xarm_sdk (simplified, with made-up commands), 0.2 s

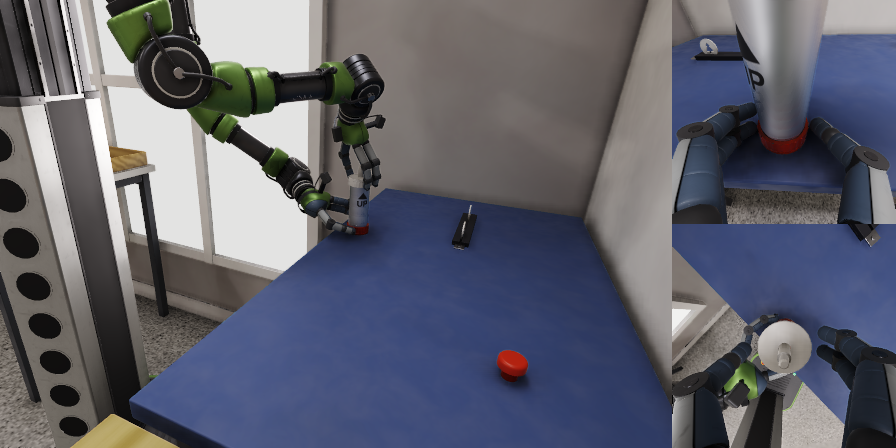R 528 99 138, 23 11 -97, 46 -89 1, 73, tips 0 -45 145, 12 45 146, -12 44 147. L 523 100 21, 87 -36 -34, -41 -91 -10, 59, tips 0 38 145, 12 -37 147, -12 -38 147. Base. Camera 439 -789 366, 4 93 -37, 100 -3 4
right.set_servo_cartesian([527.6, 98.6, 138.5, 179.7, -14.9, 27.4])
right.set_gripper_position(490)
right.move_thumb(0.0, -45.3, 145.1)
right.move_index(11.5, 44.7, 146.5)
right.move_middle(-11.5, 44.2, 146.9)
left.set_servo_cartesian([523.3, 99.6, 20.8, -163.3, -69.3, -40.0])
left.set_gripper_position(395)
left.move_thumb(0.0, 38.3, 145.4)
left.move_index(11.5, -37.0, 146.8)
left.move_middle(-11.5, -37.6, 146.7)
base.move(0.0, 0.0, 0.0)

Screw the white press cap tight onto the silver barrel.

right.set_servo_cartesian([527.8, 99.4, 139.5, 180.1, -15.2, 60.3])
right.set_gripper_position(459)
right.move_thumb(0.0, -41.3, 145.1)
right.move_index(11.5, 40.7, 146.5)
right.move_middle(-11.5, 41.2, 146.9)
left.set_servo_cartesian([523.4, 101.0, 20.9, -163.5, -69.3, -52.8])
left.set_gripper_position(397)
left.move_thumb(0.0, 38.6, 145.4)
left.move_index(11.5, -37.4, 146.8)
left.move_middle(-11.5, -37.6, 146.8)
base.move(0.1, -0.2, 0.0)
